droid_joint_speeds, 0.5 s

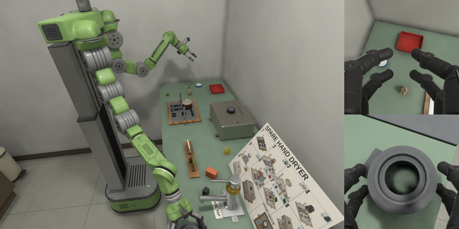R joints 59 23 21 41 7 -53 115, 404 -785 51, 25 -59 -77, -92 -39 0, 103, tips 18 -59 147, 18 59 147, -18 59 147, -18 -59 147. L joints 20 -3 55 82 41 -108 119, 622 368 319, 69 15 -71, 21 -98 0, 25, tips 19 20 147, 18 -20 146, -18 -20 147, -18 21 147. Torso joints 790. Base. Camera 379 -1069 807, 2 82 -58, 99 -8 -8

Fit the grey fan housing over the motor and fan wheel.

[0.00, -0.02, 0.02, 0.02, 0.01, -0.02, 0.01, 0.21, 0.000, 0.007, -0.001, 0.000, -0.006, 0.001, 0.000, -0.006, 0.001, 0.000, 0.006, 0.001, 0.00, 0.00, 0.00, 0.00, 0.00, 0.00, 0.00, 0.81, 0.000, 0.000, 0.000, 0.000, 0.000, 0.000, 0.000, 0.000, 0.000, 0.000, 0.000, 0.000, 0.000, 0.000, 0.000, 0.000]
